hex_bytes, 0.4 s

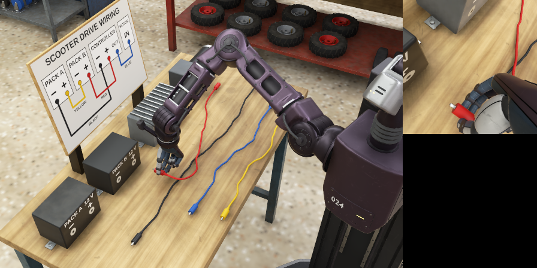R -126 1028 938, -33 82 -47, 42 57 70, 12, tips 13 28 103, 19 52 104, 5 53 104, -9 36 47, -18 35 43. Base. Camera 1072, 0 68 73, 100 0 0

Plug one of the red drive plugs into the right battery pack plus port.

8A07FA8177F67E9810FFF800800800800800800800800800800800800800800800800800800
